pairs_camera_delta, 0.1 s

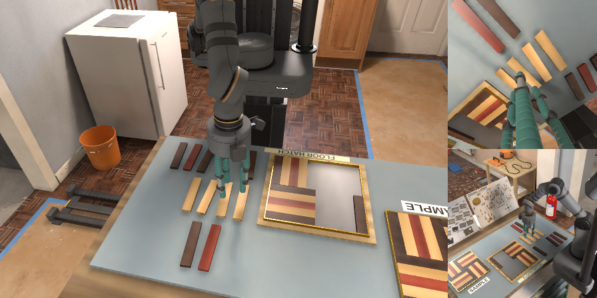R 18 96 822, 4 77 63, -98 -10 18, 47. Base. Camera 667, -4 -77 -64

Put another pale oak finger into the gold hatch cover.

position x=-53 y=-5 z=+10 rotation rx=+0.1 ry=-0.4 rz=+0.0 | base forward=+0 left=+0 turn_left=+0.0
